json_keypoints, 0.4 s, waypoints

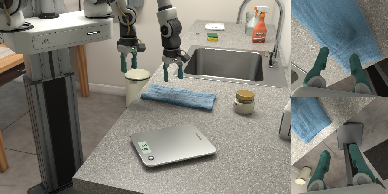R 324 139 132, 0 1 -100, 19 -98 -1, 40. L 416 286 83, 6 6 -100, -38 -92 -8, 44. Camera 1234 -520 538, -70 57 -43, 63 78 0
{"right": {"points": [324.0, 137.9, 252.0, 318.2, 168.1, 132.2, 329.4, 109.0, 131.8]}, "left": {"points": [408.7, 278.3, 202.4, 403.6, 256.4, 80.2, 428.1, 315.7, 85.5]}}

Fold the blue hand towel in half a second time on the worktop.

{"right": {"points": [333.1, 23.0, 292.7, 332.0, 52.7, 172.6, 334.0, -7.4, 172.8]}, "left": {"points": [338.5, 219.8, 197.9, 327.4, 207.4, 74.8, 374.8, 250.2, 83.1]}}
